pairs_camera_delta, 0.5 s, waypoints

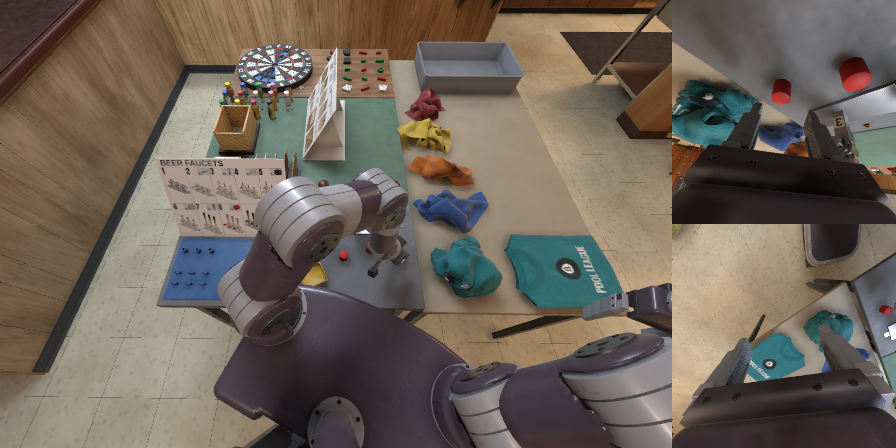R 553 196 535, 0 50 87, -91 -36 21, 94. L 208 92 921, 39 16 91, -62 -68 39, 60. Base. Head 25 60. Camera 922, 0 -50 -87

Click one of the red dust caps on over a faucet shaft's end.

R: position x=+0 y=+0 z=+0 | L: position x=+5 y=+3 z=+6 rotation rx=+0.4 ry=+0.7 rz=-0.1 | base forward=+0 left=+0 turn_left=+0.0
